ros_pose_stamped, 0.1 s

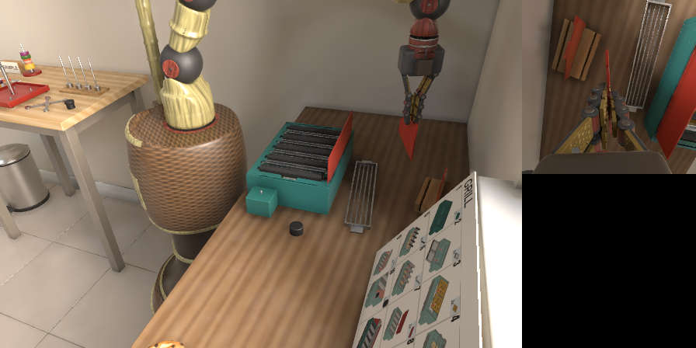R 525 -453 1008, 1 0 -100, -89 45 -1, 2. Base. Camera -136 -1169 1458, 27 79 -55, 93 -36 -6
pose: {position: {x: 0.5246, y: -0.4534, z: 1.0077}, orientation: {x: -0.524, y: 0.851, z: -0.002, w: 0.002}}
gripper: {position: 0.0019}
base: {forward: 0.0000, left: 0.0000, turn_left: 0.000}

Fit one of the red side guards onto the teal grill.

pose: {position: {x: 0.5110, y: -0.4074, z: 1.0314}, orientation: {x: -0.597, y: 0.803, z: -0.001, w: 0.003}}
gripper: {position: 0.0000}
base: {forward: 0.0001, left: -0.0002, turn_left: 0.000}
